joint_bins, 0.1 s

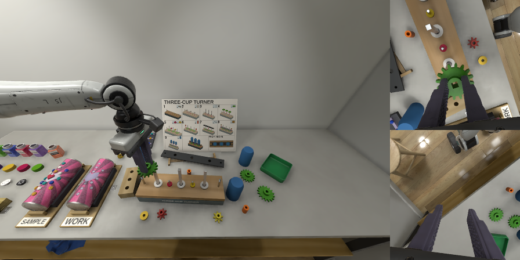R joints 138 84 -100 129 -61 115 -91, 268 -350 329, 0 0 -100, 61 79 0, 45. L joints 110 53 -105 116 -79 86 -33, 403 226 200, 0 0 -100, -100 7 0, 24. Torso joints 390. Base. Head 10 38. Camera 155 14 572, 78 13 -61, 17 -99 0

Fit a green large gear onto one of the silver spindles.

128 128 128 128 128 128 128 90 126 124 128 125 127 127 128 0 128 128 128 128 128 128
